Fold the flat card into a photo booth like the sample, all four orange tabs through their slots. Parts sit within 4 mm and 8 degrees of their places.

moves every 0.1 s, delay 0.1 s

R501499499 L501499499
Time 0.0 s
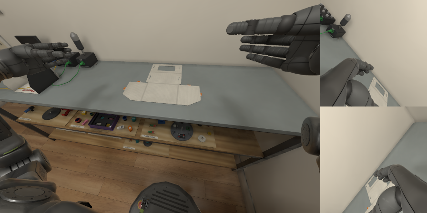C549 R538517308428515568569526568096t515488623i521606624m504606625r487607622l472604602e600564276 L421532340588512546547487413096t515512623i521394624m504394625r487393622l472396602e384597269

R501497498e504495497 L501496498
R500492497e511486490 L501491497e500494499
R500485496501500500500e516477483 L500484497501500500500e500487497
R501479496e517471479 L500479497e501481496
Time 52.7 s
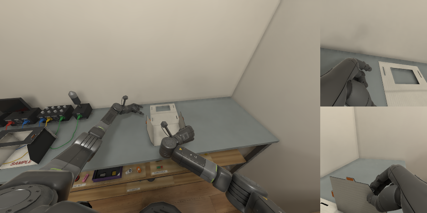C540 R540634355516565574592463512000t516540624i521554625m505550625r488546621l472549609e573615272 L464647413585553506519480404071t515512623i515395624m506456574r490460566l479461559e423604309

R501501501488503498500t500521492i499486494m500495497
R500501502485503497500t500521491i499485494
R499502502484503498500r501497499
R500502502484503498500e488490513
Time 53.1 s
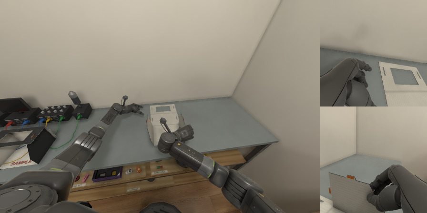C540 R540635356521577560592463516000t517540624i522554626m505550625r488546621l472549609e569613275 L464647413585553506519480404071t515512623i515395624m506456574r490460566l479461559e423604309

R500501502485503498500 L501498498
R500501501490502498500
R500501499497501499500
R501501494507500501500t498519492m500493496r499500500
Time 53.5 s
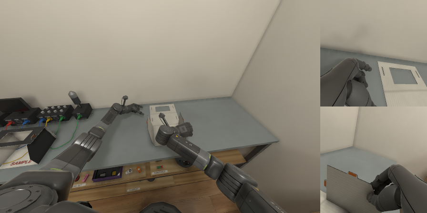C540 R540636356524584548591463518000t517541624i522554626m505551625r489544620l472549609e566610279 L465647413585553506519480404071t515512623i515395624m506456574r490460566l479461559e423604309

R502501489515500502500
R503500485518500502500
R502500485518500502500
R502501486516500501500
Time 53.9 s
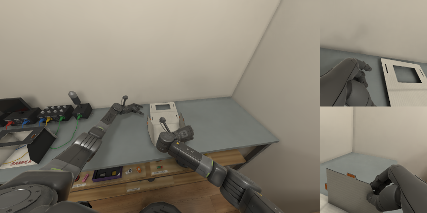C540 R540635353523573565592463510000t517541624i522554626m504550625r488543619l472549609e570615274 L464647413585553506519480404071t515512623i515395624m506456574r490460566l479461559e423604309

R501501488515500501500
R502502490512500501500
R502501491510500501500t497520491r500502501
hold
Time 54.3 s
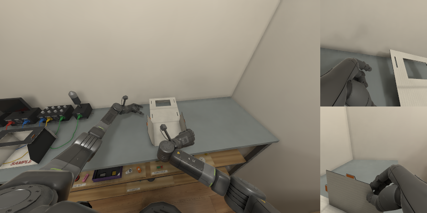C540 R540634349522562575593462504000t517541624i522553626m504550625r488543619l472549609e572617270 L464647413585553506519480404071t515512623i515395624m506456574r490460566l479461559e423604309

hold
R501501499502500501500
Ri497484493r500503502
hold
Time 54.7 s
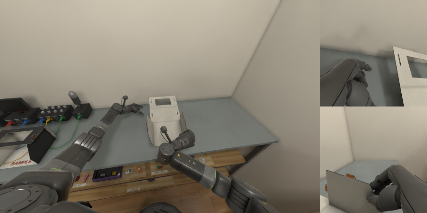C540 R541634349522561576593463503000t517541624i522554626m504550625r488544619l472549609e572618269 L464647413585553506519480404071t515512623i515395624m506456574r490460566l479461559e423604309

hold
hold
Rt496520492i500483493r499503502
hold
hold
